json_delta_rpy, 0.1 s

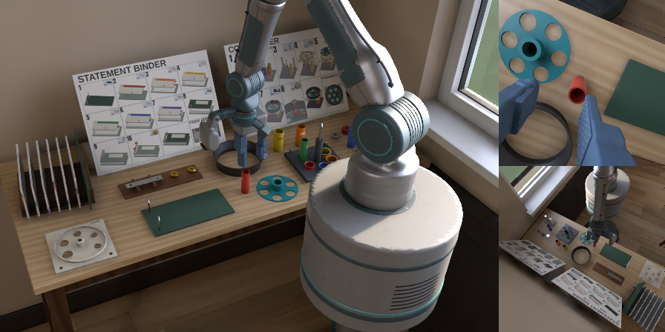R 406 178 112, 0 -1 -100, -16 99 -1, 47. Base. Camera -826 689 1076, 74 -32 -59, -37 -93 3

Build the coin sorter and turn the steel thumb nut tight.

{"arm": {"position": {"x": -1.2, "y": 3.4, "z": -3.0}, "rotation": {"roll": 0.0, "pitch": 0.0, "yaw": -0.3}}}
